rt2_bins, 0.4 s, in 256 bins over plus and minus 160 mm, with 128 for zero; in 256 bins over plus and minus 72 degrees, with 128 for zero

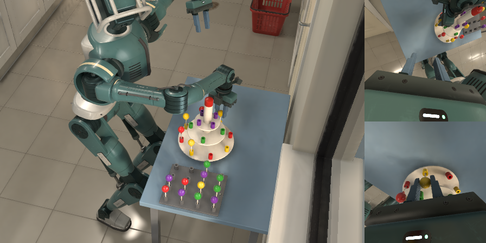R 462 56 96, 1 -6 -100, 96 -27 3, 26. L 294 259 353, 31 -29 -91, -42 -90 15, 44. Base. Camera 821 -1385 1577, -24 65 -72, 93 36 2

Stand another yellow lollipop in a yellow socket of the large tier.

0 129 128 128 128 128 128 170 128 128 128 128 128 128 153 128 128 128
